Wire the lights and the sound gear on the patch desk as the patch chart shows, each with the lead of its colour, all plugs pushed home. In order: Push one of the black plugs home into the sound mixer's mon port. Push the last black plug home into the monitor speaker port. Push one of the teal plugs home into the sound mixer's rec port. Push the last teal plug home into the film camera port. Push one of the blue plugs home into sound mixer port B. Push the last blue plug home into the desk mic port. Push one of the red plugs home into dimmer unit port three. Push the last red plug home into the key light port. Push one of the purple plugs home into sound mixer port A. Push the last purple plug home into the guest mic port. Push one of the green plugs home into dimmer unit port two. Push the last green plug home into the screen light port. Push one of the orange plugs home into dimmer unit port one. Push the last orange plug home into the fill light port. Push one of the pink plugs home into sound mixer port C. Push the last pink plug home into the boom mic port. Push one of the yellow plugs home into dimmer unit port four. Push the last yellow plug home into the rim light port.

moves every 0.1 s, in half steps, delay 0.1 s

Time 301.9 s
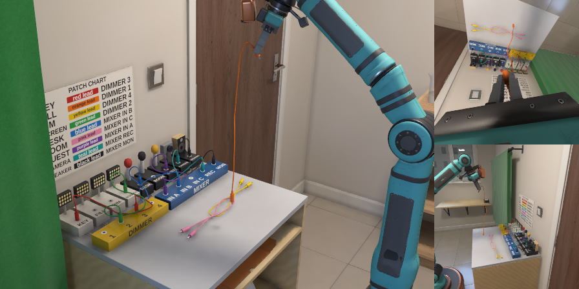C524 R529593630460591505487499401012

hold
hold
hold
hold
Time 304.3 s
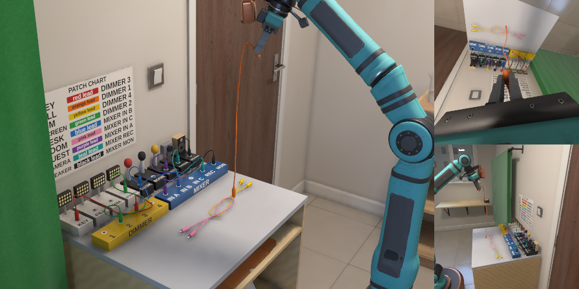C524 R529593630460591505487499401012

hold
hold
hold
hold
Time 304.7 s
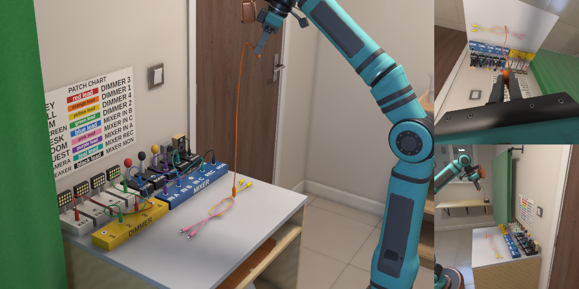C524 R529593630460591505487499401012

hold
hold
hold
hold
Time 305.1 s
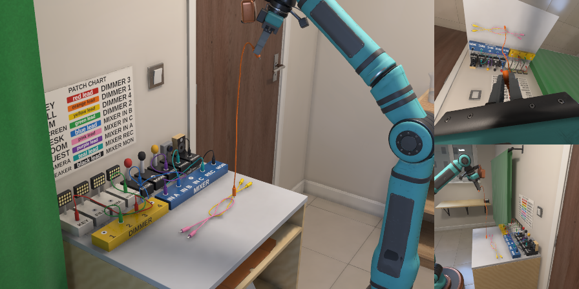C524 R529593630460591505487499401012

hold
hold
hold
hold
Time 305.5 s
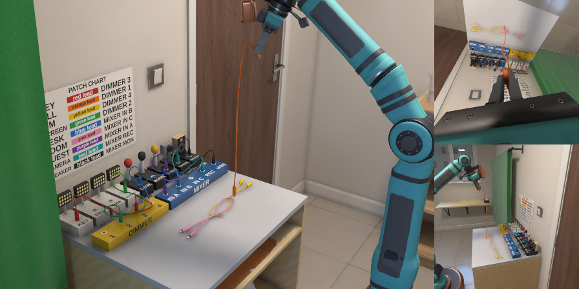C524 R529593630460591505487499401012

hold
hold
hold
hold
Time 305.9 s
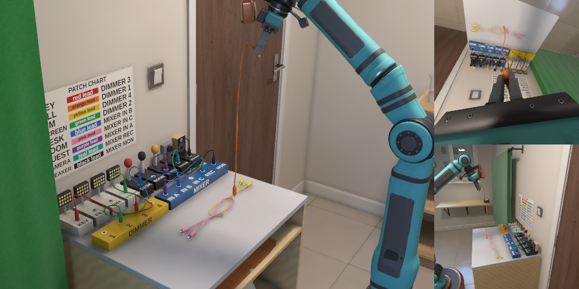C524 R529593630460591505487499401012

hold
hold
hold
hold
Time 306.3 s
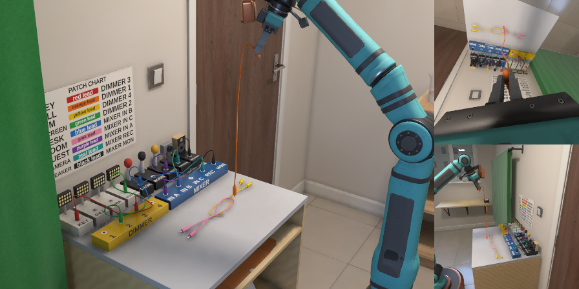C524 R529593630460591505487499401012

hold
R493500477
R483502450
R471506415
R461508390
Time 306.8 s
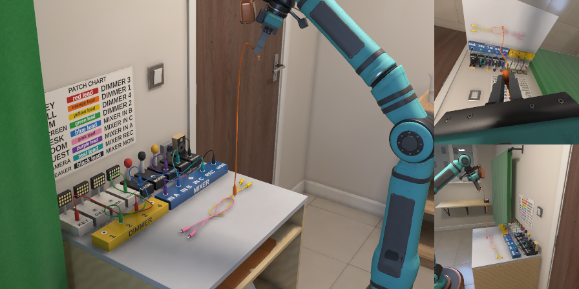C524 R527594626460592505487499401012

R455510375
R452510369500500502500
R454510367
R454510369
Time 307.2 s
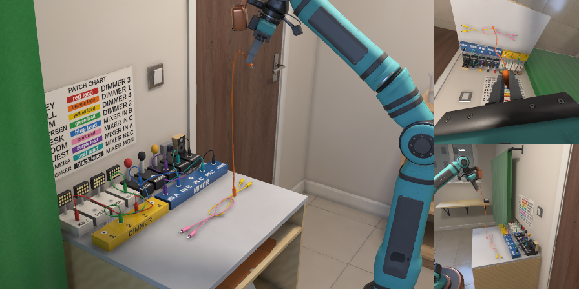C524 R520596607460591506486500401012

R457510379
R461508392
R470508415
R479504436
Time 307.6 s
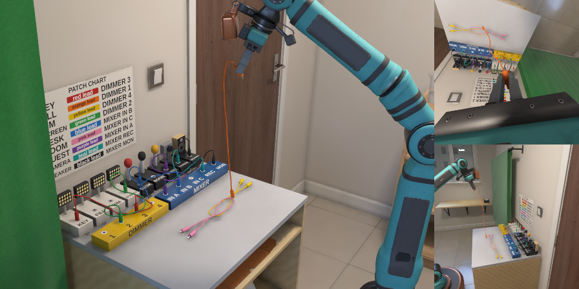C524 R513598588460591506486501401012

R489502461
hold
hold
hold
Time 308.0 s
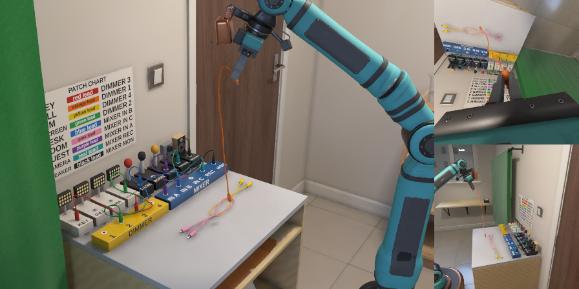C524 R510598582459591505487500401012

hold
hold
hold
hold
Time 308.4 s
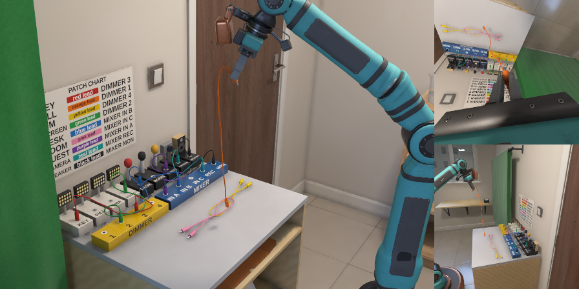C524 R510598582459591505487500401012

hold
hold
hold
hold
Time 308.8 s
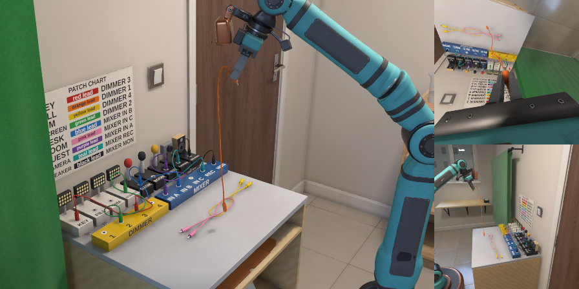C524 R510598582459591505487500401012

hold
hold
hold
hold
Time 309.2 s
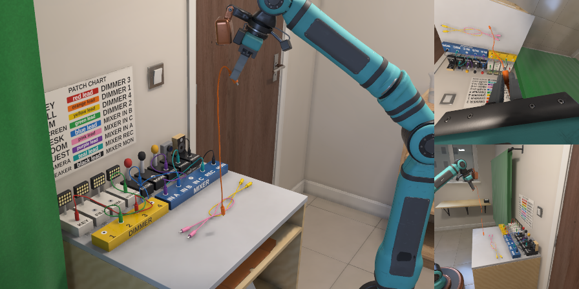C524 R510598582459591505487500401012

hold
hold
hold
hold
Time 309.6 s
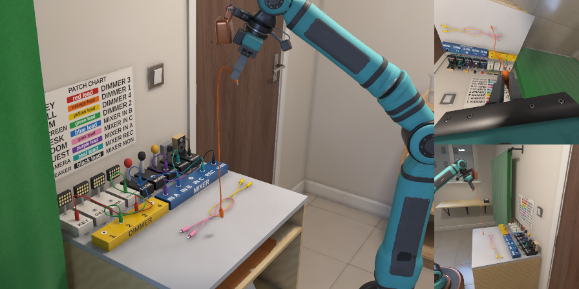C524 R510598582459591505487500401012

hold
hold
hold
hold
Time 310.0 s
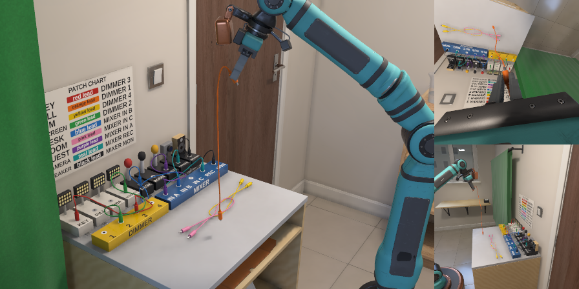C524 R510598582459591505487500401012

hold
hold
hold
hold
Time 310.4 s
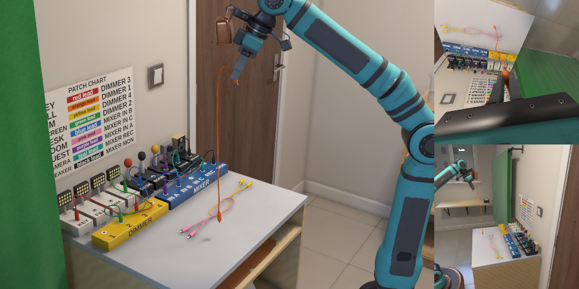C524 R510598582459591505487500401012

hold
hold
hold
hold
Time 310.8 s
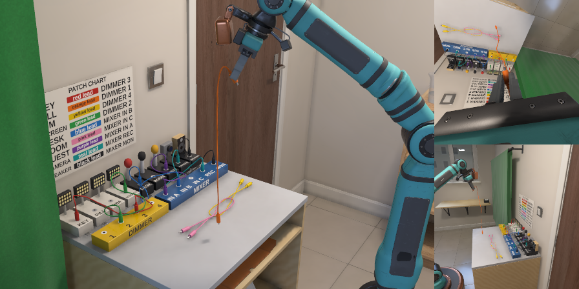C524 R510598582459591505487500401012

hold
hold
hold
hold
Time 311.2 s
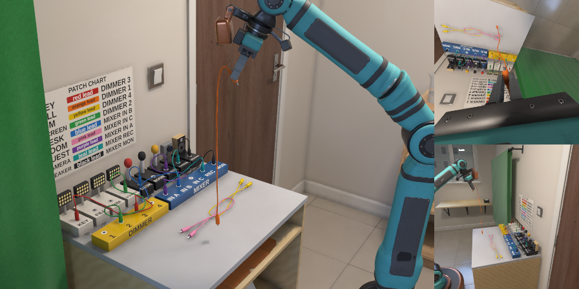C524 R510598582459591505487500401012

hold
hold
hold
hold
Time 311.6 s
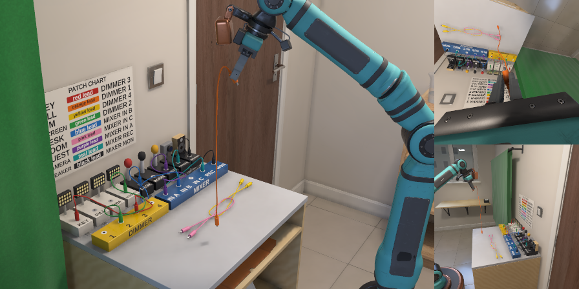C524 R510598582459591505487500401012

hold
hold
hold
hold
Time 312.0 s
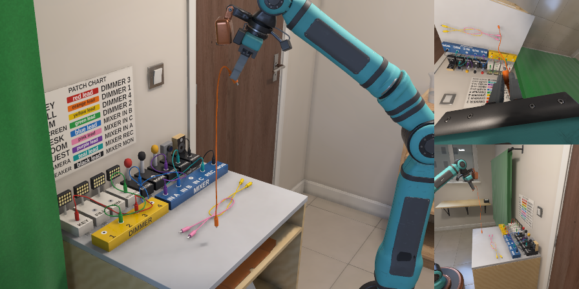C524 R510598582459591505487500401012

hold
hold
hold
hold
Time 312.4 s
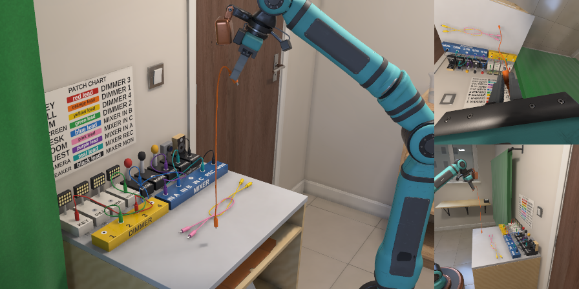C524 R510598582459591505487500401012

hold
hold
hold
hold
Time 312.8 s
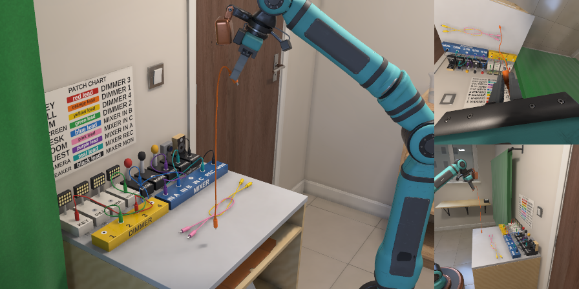C524 R510598582459591505487500401012

hold
hold
hold
hold
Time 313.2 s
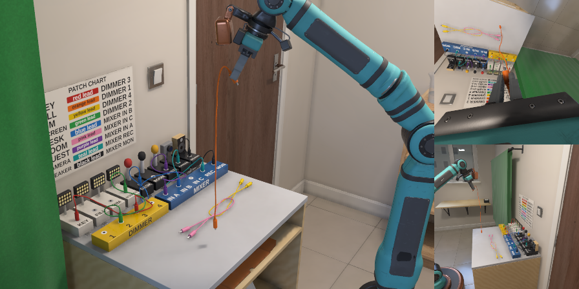C524 R510598582459591505487500401012

hold
hold
hold
hold
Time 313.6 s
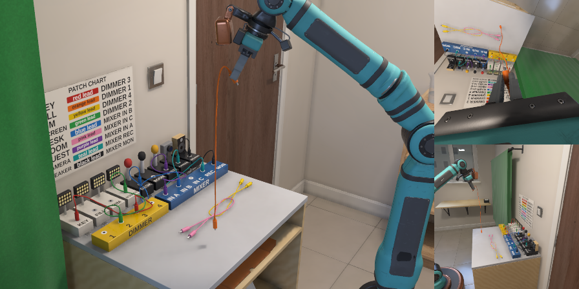C524 R510598582459591505487500401012

R502522498500506500500
R495550495500514500500
R479584493503522504500
R458602493503526508500
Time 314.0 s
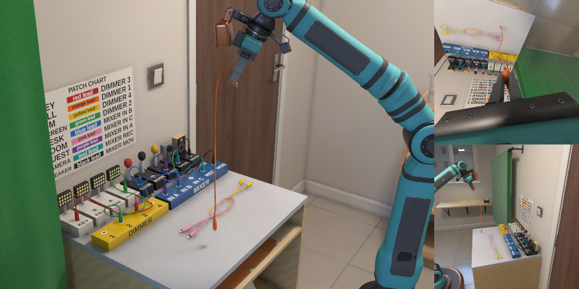C524 R510603582460591507483500402012

R430606495504526511500
R407598499504524516500
R388586502505522519500
R380578504507518521500
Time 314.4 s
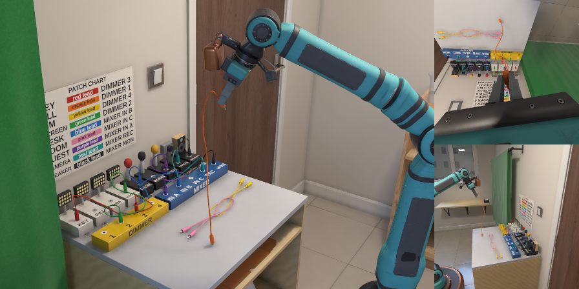C524 R498620581456589515469500405012

R377574505508516523500
R378574506508516522500
R381578505509516522500
R385582506511514519500
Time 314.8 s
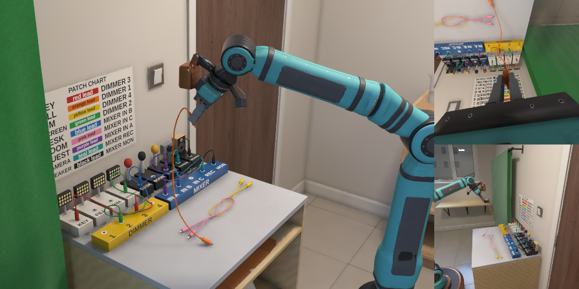C524 R481631582449583522461500408012

R388586505511514519500
R390590507509514518500
R391590506509514518500
R392592506509514518500
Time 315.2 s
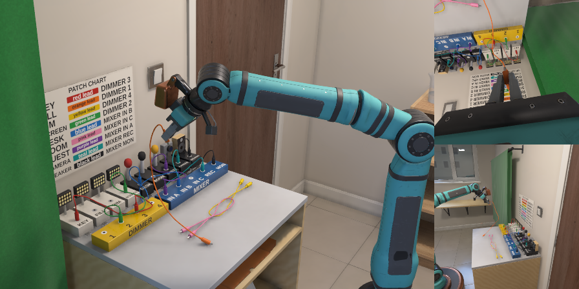C524 R460647583443576531452500412012

R395594504510512517500
R396596505510512517500
R403600506510512517500
R409604506510512515500
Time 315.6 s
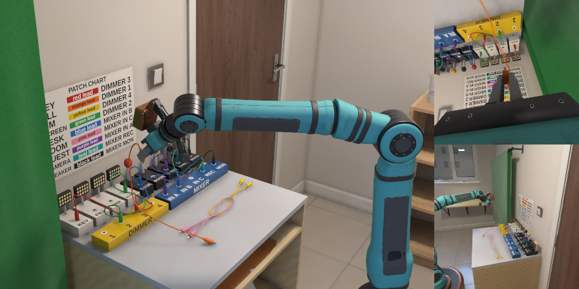C524 R442662584439569540446500416012

R417610505509510513500
R425616503508510512500
R431620502508508511500
R437624501508508511500
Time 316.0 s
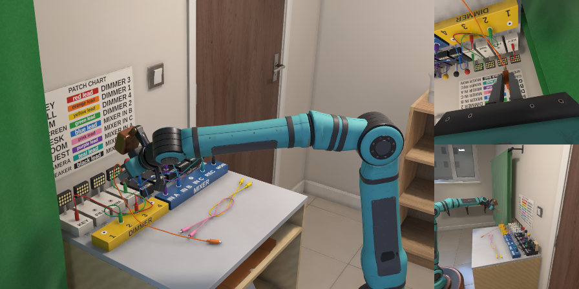C524 R429680585437562547441500420012

R440626503507508510500
R445626504506508508500
R454618503505506506500
R466606502505504506500
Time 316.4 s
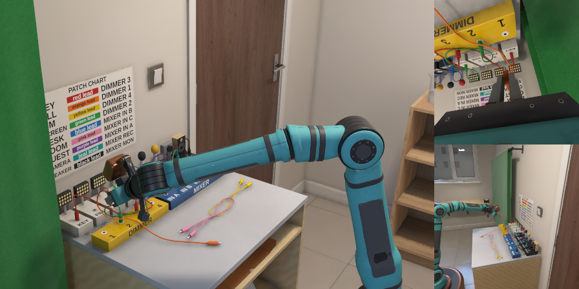C524 R418701586436557552437500422012

R479582499
R489560499
R496538501
R500522500
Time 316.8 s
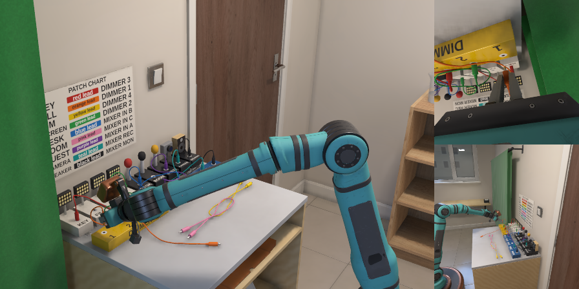C524 R414714586436555554436500423012

hold
hold
hold
hold
